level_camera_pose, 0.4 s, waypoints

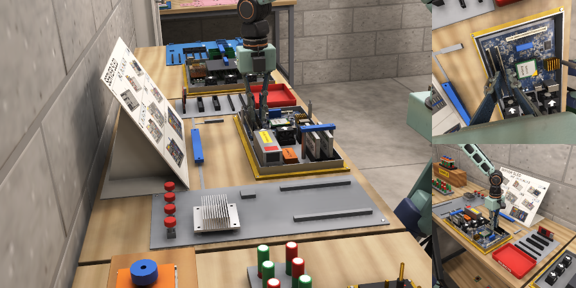R 85 464 1265, 0 100 0, 99 0 11, 13. Base. Camera 511, -2 40 92, 100 6 0
R521616566500600500599500511013 B500500500

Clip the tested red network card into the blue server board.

R521593566500600500599500511013
